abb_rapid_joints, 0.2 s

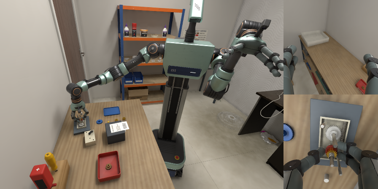R joints 27 52 50 45 -89 17, 452 -667 57, 0 0 -100, 68 -73 0, 21, tips 0 -19 146, 12 19 147, -12 19 147. L joints 63 -16 113 -2 -104 90, 635 117 606, 92 -24 -31, -21 -97 12, 126, tips 0 75 145, 12 -74 147, -12 -74 147. Torso joints 752. Base. Camera 1101 -140 724, -84 -14 -52, -19 98 5
T_ROB_R: MoveAbsJ [26.6,51.8,50.3,44.9,-89.3,16.8], vmax, fine, tool0;
T_ROB_R: g_MoveTo 21.2;
T_ROB_R: Set_thumb [0.0,-19.3,146.0];
T_ROB_R: Set_index [11.5,19.1,146.8];
T_ROB_R: Set_middle [-11.5,19.0,146.9];
T_ROB_L: MoveAbsJ [63.2,-15.9,112.5,-1.8,-104.2,89.8], vmax, fine, tool0;
T_ROB_L: g_MoveTo 126.1;
T_ROB_L: Set_thumb [0.0,75.1,145.4];
T_ROB_L: Set_index [11.5,-74.1,146.5];
T_ROB_L: Set_middle [-11.5,-74.1,146.5];
Set_torso [751.6];
Set_base [0.0,0.0,0.0];

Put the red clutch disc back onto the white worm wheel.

T_ROB_R: g_MoveTo 11.8;
T_ROB_R: Set_thumb [0.0,-13.3,146.0];
T_ROB_R: Set_index [11.5,14.1,146.8];
T_ROB_R: Set_middle [-11.5,13.0,146.9];
Set_base [0.0,0.1,0.0];
